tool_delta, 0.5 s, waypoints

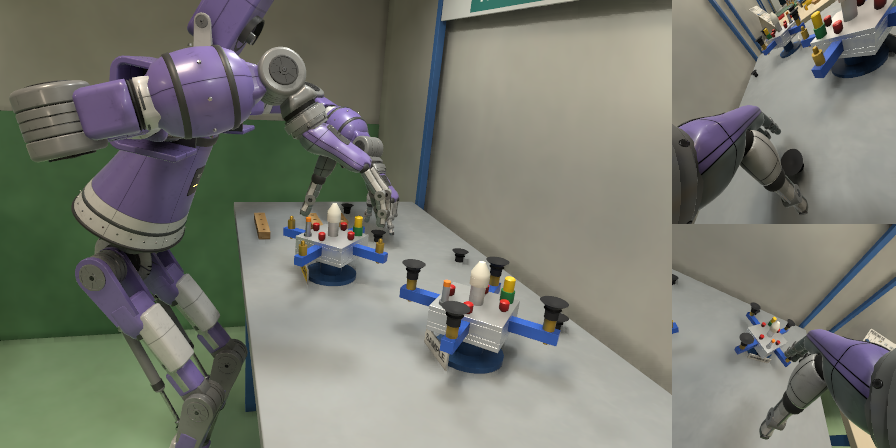R 25 218 734, 0 100 0, 99 0 -13, 96, tips 15 -12 123, 21 106 124, 4 106 125, -13 107 122. L 146 419 1311, 0 100 1, -52 0 85, 71, tips 15 12 123, 15 -106 124, 6 -43 76, -10 -40 66. Base. Camera 468, 2 31 95, 100 -6 0

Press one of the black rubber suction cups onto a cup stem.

Rt500500500r500500500 L500500520500500500470t500480501i500523502m500500498r500500500 B500500500
